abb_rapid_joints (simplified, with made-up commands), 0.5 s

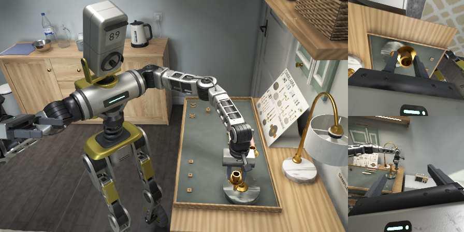R joints -41 54 95 135 -39 62 -41, 260 -298 521, 69 72 -7, 69 -63 36, 110. L joints 93 20 -99 48 97 -86 161, 601 189 212, 1 0 -100, -74 -68 0, 41. Torso joints 471. Base. Camera 992 -391 983, -64 50 -58, 64 76 -6
T_ROB_R: MoveAbsJ [-40.5,54.0,95.5,135.4,-39.5,61.9,-41.3], v10, fine, tool0;
T_ROB_R: g_MoveTo 110.0;
T_ROB_L: MoveAbsJ [93.2,20.1,-98.9,48.5,97.4,-85.7,160.5], v10, fine, tool0;
T_ROB_L: g_MoveTo 41.3;
Set_torso [470.9];
Set_base [0.0,0.0,0.0];

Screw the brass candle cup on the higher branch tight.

T_ROB_R: MoveAbsJ [-40.5,54.1,95.5,135.4,-39.5,61.9,-41.2], v10, fine, tool0;
T_ROB_L: MoveAbsJ [93.0,20.2,-98.3,48.4,97.0,-86.1,143.0], v10, fine, tool0;
T_ROB_L: g_MoveTo 0.0;
